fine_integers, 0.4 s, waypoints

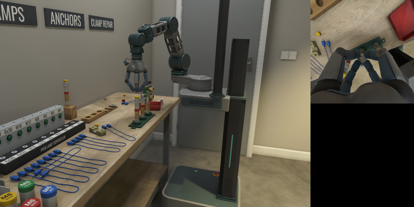R 364 331 177, 1 0 -100, -94 -34 -1, 20, tips 0 -20 156, 19 0 157, 0 19 157, -20 0 157. Base. Camera -161 1585 452, 30 -92 -26, -95 -32 1
36385,33075,17728,-25634,18059,-32,2026,0,-2016,15619,1949,0,15728,0,1909,15684,-1962,0,15708,0,0,0

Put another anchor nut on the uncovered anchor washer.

33057,34425,19302,-28059,14170,-53,578,0,-1232,15244,451,0,14996,0,517,14968,-468,0,14983,16,0,-1
